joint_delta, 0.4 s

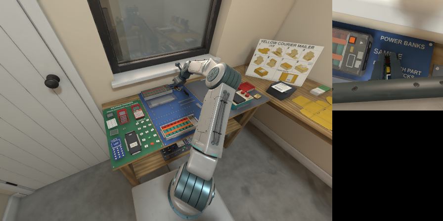R joints 48 51 37 74 -7 38 -46, 725 -241 33, 51 19 -84, 37 -93 1, 9. Torso joints 357. Base. Camera -4 121 586, 64 -25 -72, -37 -93 0

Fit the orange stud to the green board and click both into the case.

R505486501500503520502491 B500500500
